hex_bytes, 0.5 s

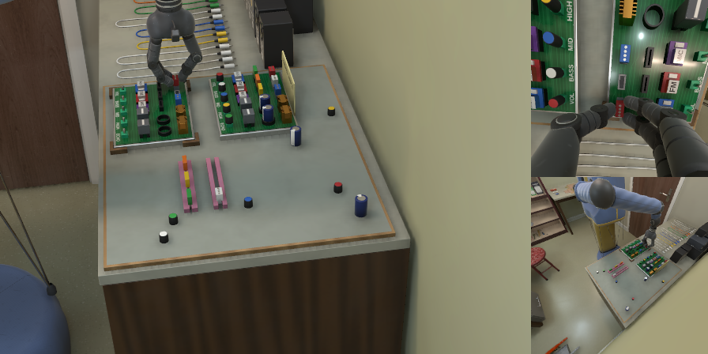R -246 1051 1861, -1 100 0, -98 -1 -17, 10, tips 0 -17 177, 15 16 178, -15 16 178. Base. Camera 1112, -2 59 81, 100 3 0

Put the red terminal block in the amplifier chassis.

7FF800809800800800DDD80079E807800852805800860806800800800
